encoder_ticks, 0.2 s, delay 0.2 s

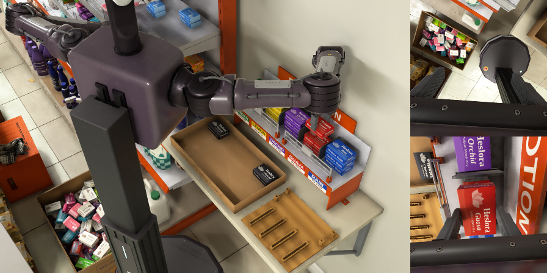R joints 102 68 -118 88 -73 5 44, 469 -440 1074, 0 0 -100, 91 -41 0, 55. L joints 102 86 -126 141 -74 -18 142, 260 290 1058, 0 0 -100, 0 -100 0, 110. Torso joints 925. Base. Camera -718 -750 2240, 58 39 -72, 52 -86 -5
3205,2827,702,3048,1223,2103,2543,55,3214,3023,611,3647,1211,1847,3663,110,925,0,0,2048

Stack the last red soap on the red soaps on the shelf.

3182,2809,658,3031,1288,2107,2543,52,3214,3024,611,3648,1210,1848,3663,110,924,0,0,2048
